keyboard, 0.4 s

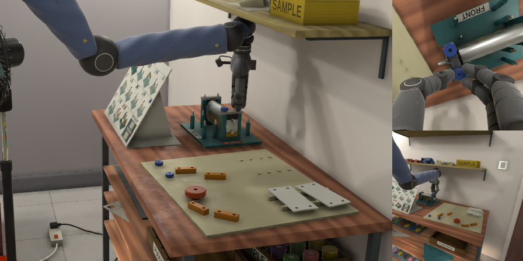R 164 561 2090, 0 100 5, 7 -5 100, 12, tips 0 -17 175, 15 18 177, -15 18 177. Base. Camera 1464, 1 30 95, 100 -4 0

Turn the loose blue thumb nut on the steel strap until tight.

> a2 w1 e42 x12 thumb 0 -1 1 index 0 1 1 middle 0 2 1
